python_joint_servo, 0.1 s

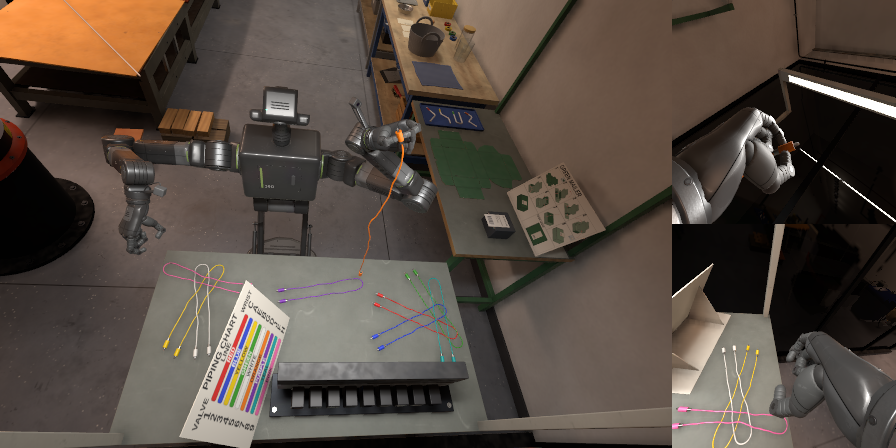R joints 142 92 -110 130 80 -84 74, 366 -370 1169, 17 31 -94, 87 -50 -1, 25, tips 16 19 106, 16 74 108, 6 44 74, -10 40 66, -21 39 60. L joints 109 53 -40 131 6 -97 118, 320 279 1621, 90 -17 41, 5 -87 -48, 2, tips 18 -34 106, 19 -57 109, 6 -46 63, -10 -43 56, -22 -42 51. Torso joints 338. Base. Camera 861 42 2057, -56 15 -81, 4 99 15
right.servo_j([2.473, 1.613, -1.925, 2.263, 1.403, -1.471, 1.287])
right.gripper.move(0.025)
right.move_thumb(0.016, 0.019, 0.106)
right.move_index(0.016, 0.074, 0.108)
right.move_middle(0.006, 0.044, 0.074)
right.move_ring(-0.010, 0.040, 0.066)
right.move_little(-0.021, 0.039, 0.060)
left.servo_j([1.906, 0.923, -0.702, 2.288, 0.098, -1.686, 2.066])
left.gripper.move(0.002)
left.move_thumb(0.018, -0.034, 0.106)
left.move_index(0.019, -0.057, 0.109)
left.move_middle(0.006, -0.046, 0.063)
left.move_ring(-0.010, -0.043, 0.056)
left.move_little(-0.022, -0.042, 0.051)
torso.move(0.338)
base.move(0.000, 0.000, 0.000)

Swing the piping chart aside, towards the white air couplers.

right.servo_j([2.473, 1.599, -1.926, 2.267, 1.402, -1.472, 1.302])
right.move_thumb(0.017, 0.019, 0.106)
right.move_index(0.016, 0.074, 0.107)
right.move_little(-0.022, 0.039, 0.059)
left.servo_j([1.894, 0.940, -0.693, 2.288, 0.105, -1.672, 2.072])
left.gripper.move(0.000)
left.move_thumb(0.018, -0.041, 0.103)
left.move_index(0.020, -0.048, 0.104)
left.move_ring(-0.010, -0.043, 0.055)
base.move(-0.001, -0.006, -0.003)
